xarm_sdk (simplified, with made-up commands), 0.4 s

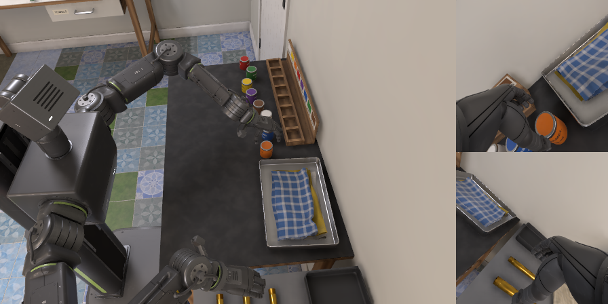R 499 -291 151, 5 0 -100, 100 0 5, 72, tips 13 -3 104, 17 82 105, 3 82 105, -11 82 102, -23 82 89. L 623 228 81, 9 0 -100, -99 -6 -9, 65, tips 13 -1 105, 18 -78 106, 4 -78 105, -11 -79 102, -23 -80 90. Base. Camera 501 -534 998, -2 62 -79, 100 -3 -5
right.set_servo_cartesian([499.4, -290.8, 150.9, 177.0, -0.2, 89.9])
right.set_gripper_position(761)
right.move_thumb(12.6, -2.9, 104.2)
right.move_index(17.4, 81.7, 105.2)
right.move_middle(3.2, 82.0, 105.1)
right.move_ring(-10.7, 82.0, 102.2)
right.move_little(-22.9, 82.4, 88.7)
left.set_servo_cartesian([622.5, 228.2, 81.3, -175.1, -0.1, -86.8])
left.set_gripper_position(684)
left.move_thumb(12.6, -0.8, 104.6)
left.move_index(17.6, -78.1, 105.6)
left.move_middle(3.6, -78.3, 105.1)
left.move_ring(-10.6, -78.9, 102.2)
left.move_little(-23.2, -79.9, 89.8)
base.move(0.0, 0.0, 0.0)

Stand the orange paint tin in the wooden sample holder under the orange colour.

right.set_servo_cartesian([499.3, -291.0, 150.9, 177.1, -0.1, 89.9])
right.set_gripper_position(768)
right.move_thumb(12.6, -3.7, 104.2)
right.move_index(17.2, 82.5, 105.2)
right.move_middle(3.3, 82.1, 105.0)
right.move_ring(-10.8, 82.0, 102.2)
right.move_little(-22.8, 82.5, 88.7)
left.set_servo_cartesian([622.1, 228.2, 69.4, -175.1, -0.1, -86.8])
left.set_gripper_position(687)
left.move_thumb(12.8, -0.5, 104.6)
left.move_index(17.5, -78.3, 105.3)
left.move_middle(3.1, -78.3, 105.1)
left.move_ring(-10.6, -78.8, 102.2)
left.move_little(-23.2, -80.2, 89.8)
base.move(0.1, 0.0, 0.0)
